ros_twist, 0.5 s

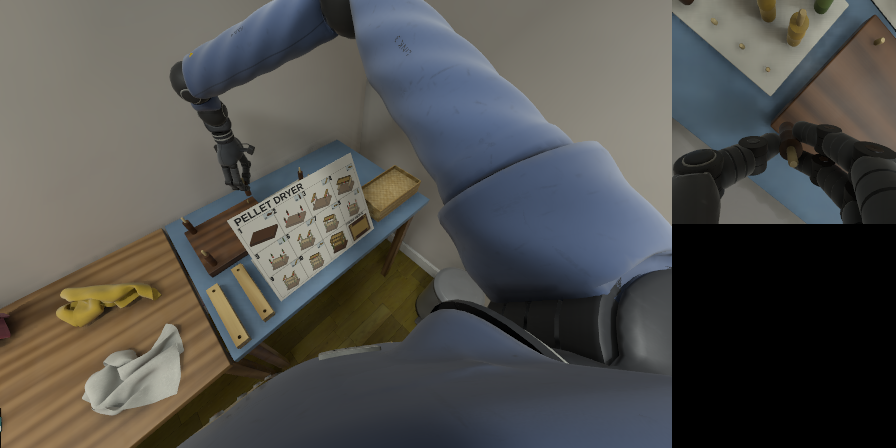R 840 90 899, -5 -2 -100, -88 47 3, 8, tips 0 -14 175, 15 17 177, -15 16 177. Base. Camera 128 -26 1481, 57 -20 -80, -33 -94 0

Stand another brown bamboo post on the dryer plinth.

twist: {linear: {x: -0.006, y: 0.037, z: -0.013}, angular: {x: 0.00, y: 0.00, z: 0.00}}
gripper: {position: 0.000}
thumb: {thumb_x: 0.000, thumb_y: 0.000, thumb_z: 0.000}
index: {index_x: 0.000, index_y: 0.000, index_z: 0.000}
middle: {middle_x: 0.000, middle_y: 0.000, middle_z: 0.000}
cmd_vel: {linear: {x: 0.000, y: 0.000}, angular: {z: 0.000}}
